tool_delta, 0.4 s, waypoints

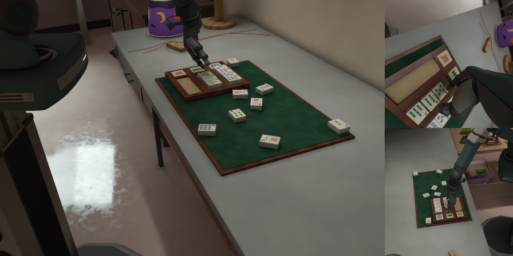R 12 462 1130, 48 81 -35, -28 52 81, 24, tips 15 20 124, 15 74 125, 7 44 69. Base. Camera 1412, -3 53 85, 100 6 0

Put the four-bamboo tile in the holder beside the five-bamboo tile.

R514412541505536560503t500499500i500501500m499500505 B500500500
